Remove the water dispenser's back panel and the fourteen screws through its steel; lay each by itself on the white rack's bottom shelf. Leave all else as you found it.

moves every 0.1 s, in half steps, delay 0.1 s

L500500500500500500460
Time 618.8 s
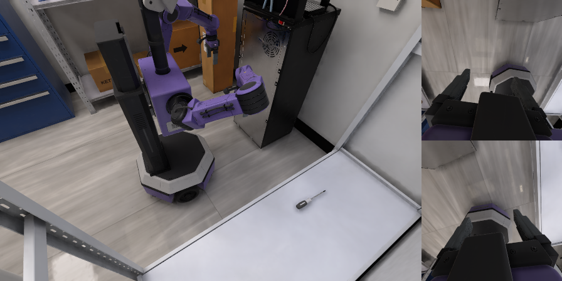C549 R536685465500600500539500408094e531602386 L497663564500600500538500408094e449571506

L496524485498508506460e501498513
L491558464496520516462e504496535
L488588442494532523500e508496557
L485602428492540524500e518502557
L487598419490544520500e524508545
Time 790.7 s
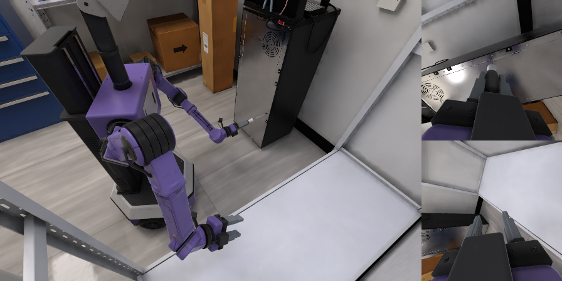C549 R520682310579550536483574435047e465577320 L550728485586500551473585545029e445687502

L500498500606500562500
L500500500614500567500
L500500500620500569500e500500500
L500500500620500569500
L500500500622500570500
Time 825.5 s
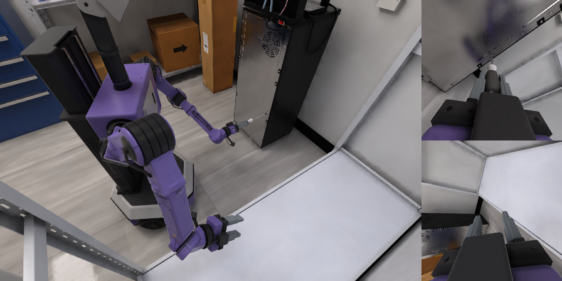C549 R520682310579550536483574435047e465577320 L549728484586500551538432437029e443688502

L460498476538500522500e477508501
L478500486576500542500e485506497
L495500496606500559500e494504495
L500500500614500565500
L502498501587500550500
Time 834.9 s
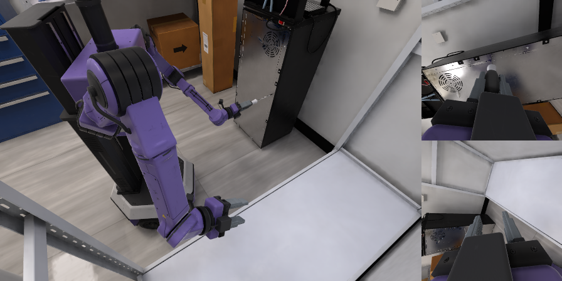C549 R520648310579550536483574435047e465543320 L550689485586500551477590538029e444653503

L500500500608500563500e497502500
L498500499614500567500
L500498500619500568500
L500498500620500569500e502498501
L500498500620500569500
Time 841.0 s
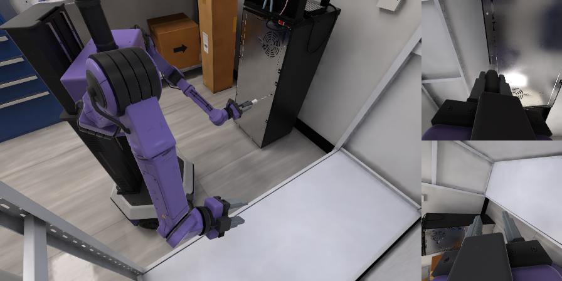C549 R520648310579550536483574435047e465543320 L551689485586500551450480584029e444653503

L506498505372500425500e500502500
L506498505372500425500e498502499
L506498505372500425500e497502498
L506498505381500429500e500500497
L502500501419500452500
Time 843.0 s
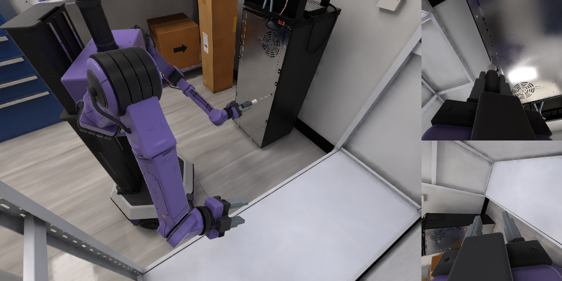C549 R520648310579550536483574435047e465543320 L550689485586500551459440569029e444653503

L500498500620500569500
L500498503622500570500e499500502
L500498500622500570500
L500498500622500570500
L502498501620500569500e502498501
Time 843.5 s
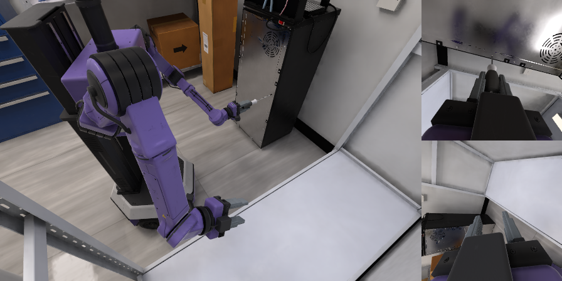C549 R520648310579550536483574435047e465543320 L550690485586500551502400498029e444653504

L502500501620500569500
L499500502620500569500
L500500500622500570500e502498501
L500498500622500570500
L502498501622500570500e500500500
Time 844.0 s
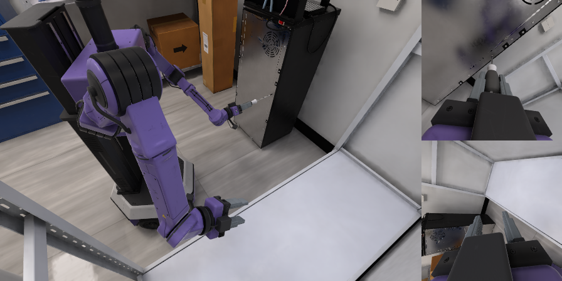C549 R520648310579550536483574435047e465543320 L550690485586500551543445428029e445652504

L500498500620500569500
L502498501617500567500
L503498502596500555500e503498500
L506498505570500540500
L505498504541500522500
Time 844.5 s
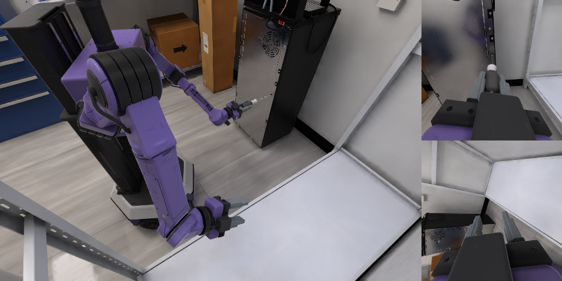C549 R520648310579550536483574435047e465543320 L550690485586500551548533419029e445651504

hold
hold
hold
hold
hold
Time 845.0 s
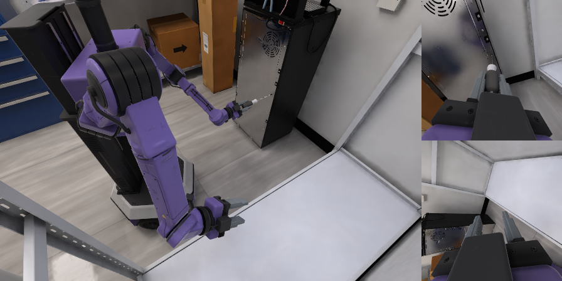C549 R520648310579550536483574435047e465543320 L551689485586500551544552426029e445651504

L505500504461500475500
L506498505421500453500e498500499
L506498505389500432500e498502499
L506498505374500424500e496502499
L506498505371500422500e498502499
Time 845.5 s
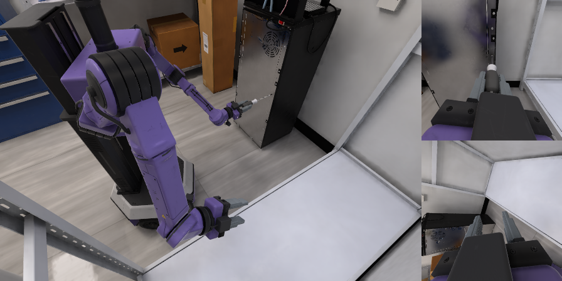C549 R520648310579550536483574435047e465543320 L551690485586500551551509414029e445652504

L505498506368500423500e497500500
L505498506368500423500e497500500
L505498506367500421500e498500499
L506498505367500421500e500500497
L506498505367500421500e500500497
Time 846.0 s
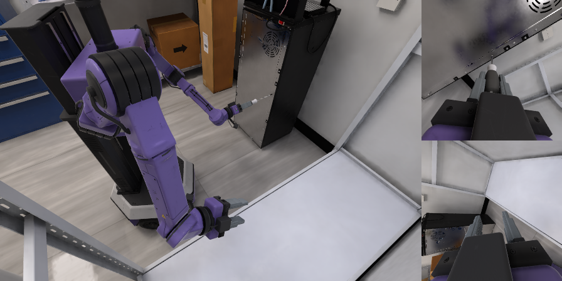C549 R520648310579550536483574435047e465543320 L551690485586500551530419449029e444652504

L506498505367500421500e500502497
L506500505368500420500e501502498
L506500505370500421500e501502498
L506498505368500423500e501500498
L506498505368500423500e500500497
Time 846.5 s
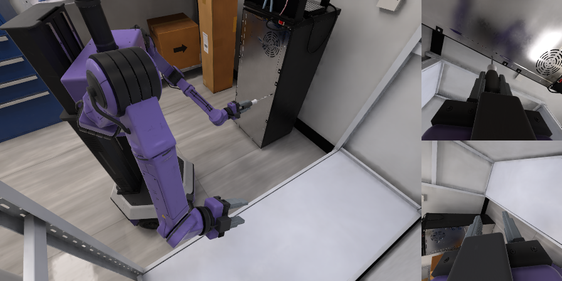C549 R520648310579550536483574435047e465543320 L551690485586500551480408533029e444653503

L506498505367500421500e500500497
L506498505367500421500e501500498
L506498505367500421500e501500498
L506498505367500421500e501500498
L506498505367500421500e501500498
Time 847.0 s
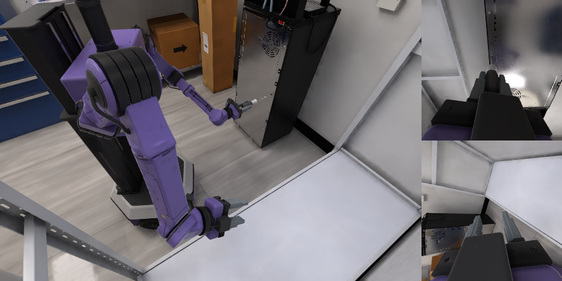C549 R520648310579550536483574435047e465543320 L550690485586500551450486585029e443653503

L506498505367500421500e501500498
L506498505367500421500e501500498
L506498505367500421500e501500498
L506498505376500426500e501500498
L500498503416500449500
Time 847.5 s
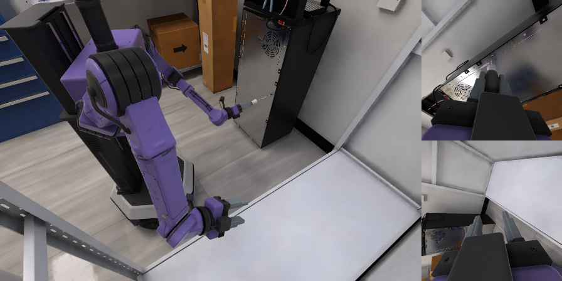C549 R520648310579550536483574435047e465543320 L550690485586500551468577554029e443653503

L497498500462500478500
L496498499503500500500
L498500499528500515500
L498500499560500533500e500500497
L500500500587500550500
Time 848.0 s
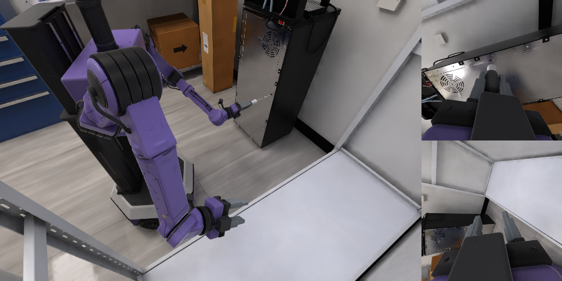C549 R520648310579550536483574435047e465543320 L550689485586500551476588541029e443653503

L498500499608500563500
L500498500617500567500e500500500
L500498500620500569500
L500498500620500569500
L500498500620500569500e500500500
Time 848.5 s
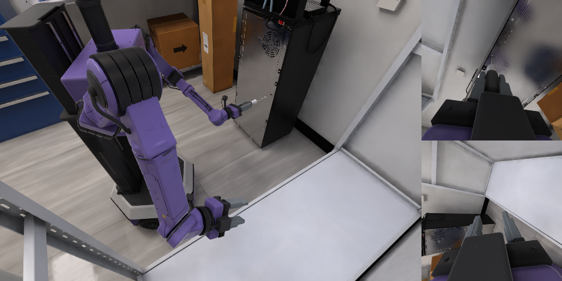C549 R520648310579550536483574435047e465543320 L550689485586500551450522584029e443653503

L500500500620500569500
L500500500620500569500
L500500500620500569500e500500500
L500498500622500570500
L500498500622500570500e499502502
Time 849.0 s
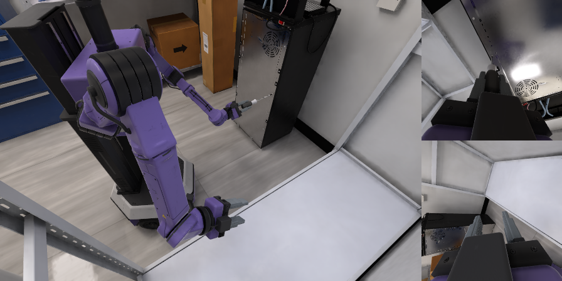C549 R520648310579550536483574435047e465543320 L550690485586500551459441569029e443653503

L499498502622500570500
L500498503620500569500e500500500
L502498501620500569500
L500498500620500569500
L500500500620500569500e503500500
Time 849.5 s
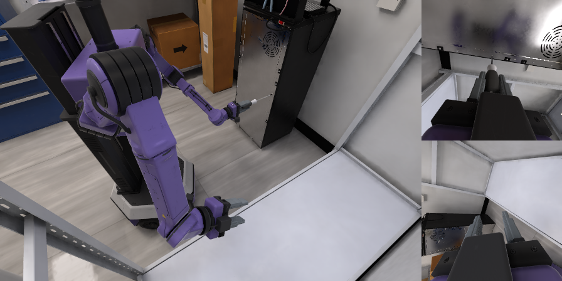C549 R520648310579550536483574435047e465543320 L550689485586500551502400498029e443653504

L500500500622500570500
L499500502622500570500e500502500
L500498500622500570500
L499498502620500569500e500500500
L502498501620500569500
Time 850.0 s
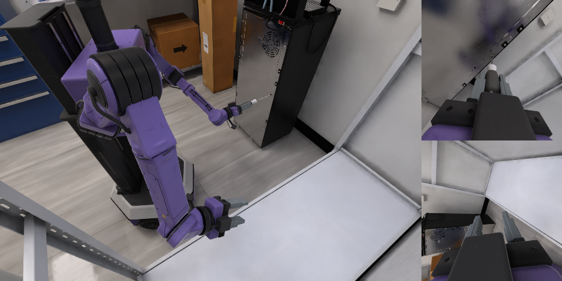C549 R520648310579550536483574435047e465543320 L550689485586500551545453424029e444652504

L500500500620500569500
L502500501617500567500e504498498
L503500502596500555500
L506498505570500540500
L505498504541500522500
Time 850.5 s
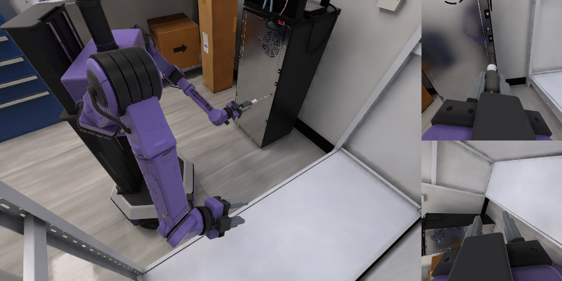C549 R520648310579550536483574435047e465543320 L550690485586500551547538421029e444652504

hold
L503498502508500503500
hold
L503498502
hold
L505498504494500495500
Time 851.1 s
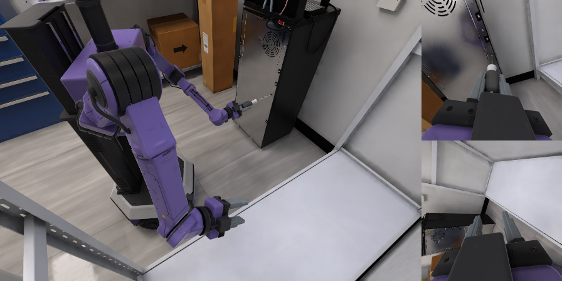C549 R520648310579550536483574435047e465543320 L550690485586500551544552426029e445652504

L505498504460500476500
L506498505422500454500e500502497
L506498505392500435500e498504496
L506498505376500426500e496504495
L506498505370500424500e498502499
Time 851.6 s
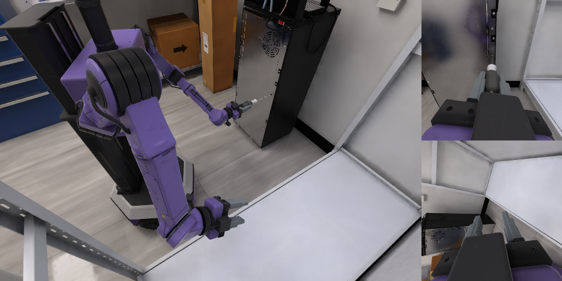C549 R520648310579550536483574435047e465543320 L550690485586500551551509414029e445652504

L506498505368500423500e498502499
L506498505367500421500e500502497
L506498505367500421500e500500497
L506498505367500421500e501500498
L506498505368500423500e501500498
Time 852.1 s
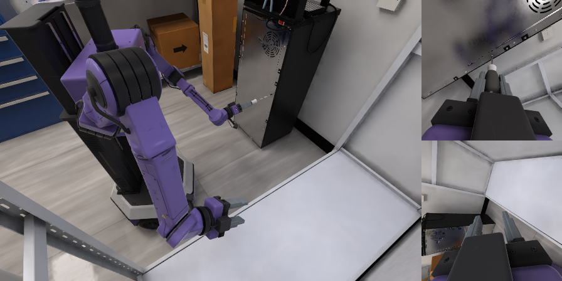C549 R520648310579550536483574435047e465543320 L550689485586500551530419449029e444653503

L506500505368500423500e501502498
L506500505367500421500e501502498
L506500505367500421500e501502498
L506498505367500421500e501500498
L506498505368500423500e501500498
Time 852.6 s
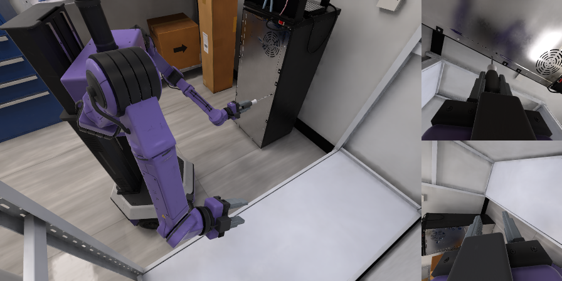C549 R520648310579550536483574435047e465543320 L550690485586500551480408533029e443653503

L506498505368500423500e501500498
L506498505367500421500e501500498
L506498505367500421500e501500498
L506498505367500421500e501500498
L506498505367500421500e501500498
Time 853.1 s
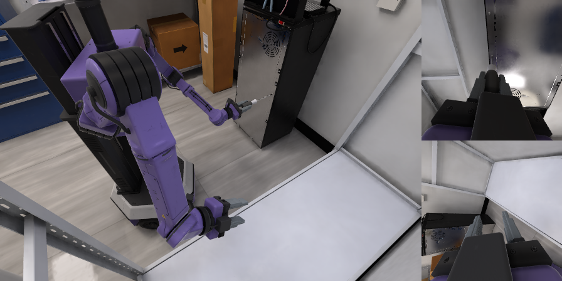C549 R520648310579550536483574435047e465543320 L550690485586500551451475583029e443653503

L506500505367500421500e501500498
L506498505367500421500e501500498
L506498505368500423500e501500498
L506498505375500427500e501500498
L502498501416500449500
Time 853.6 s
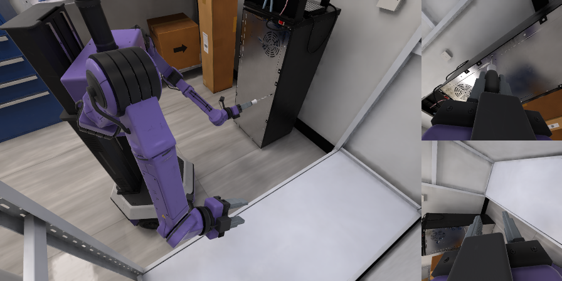C549 R520648310579550536483574435047e465543320 L550689485586500551468577555029e442654502

L498500499460500476500
L496500499503500500500
L497500500528500515500
L498498499561500534500
L500498500587500550500e500500500
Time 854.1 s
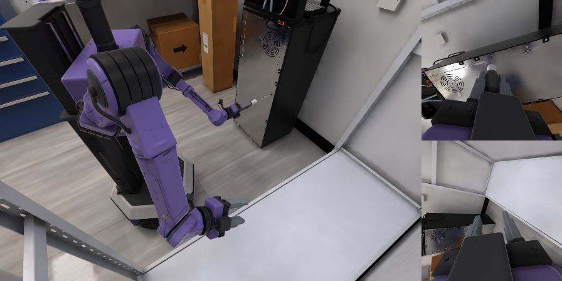C549 R520648310579550536483574435047e465543320 L550690485586500551476588541029e442654502

L500498500608500563500
L500498500617500567500
L500500500620500569500e500500500
L500500500620500569500
L500500500620500569500e498502499
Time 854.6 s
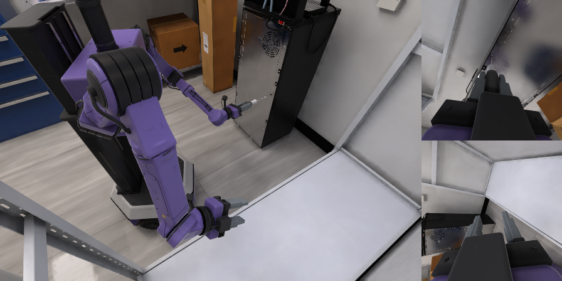C549 R520648310579550536483574435047e465543320 L550689485586500551450522584029e443653503

L500500500620500569500
L500500500620500569500e500500500
L500498500620500569500
L500498500622500570500e499500502
L500498500622500570500
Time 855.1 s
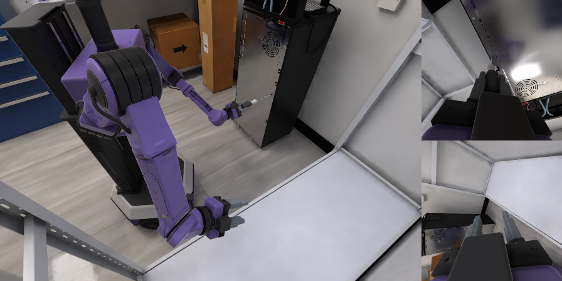C549 R520648310579550536483574435047e465543320 L550690485586500551462433564029e443653503

L500498500620500569500e500500500
L502498501620500569500
L500498500620500569500e500500500
L500500500622500570500
L500500500622500570500e500500500
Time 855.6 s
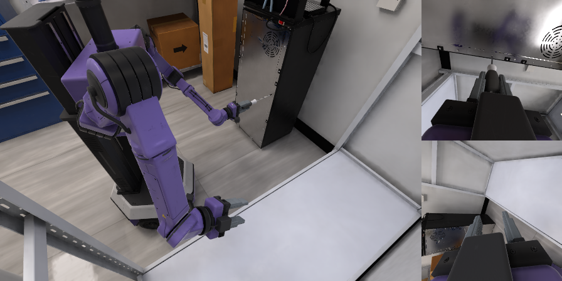C549 R520648310579550536483574435047e465543320 L550689485586500551506401490029e443653503

L500500500622500570500
L500498500620500569500e500500500
L500498500620500569500
L500498500620500569500
L502498501622500570500e502498501
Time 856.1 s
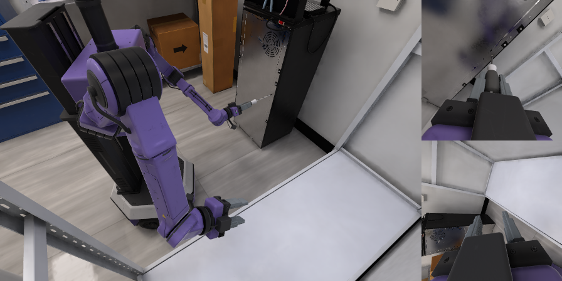C549 R520648310579550536483574435047e465543320 L550690485586500551545453424029e443653503

L502498501622500570500
L500498503617500567500e498500499
L503498502596500555500
L506500505568500539500
L505500504541500522500
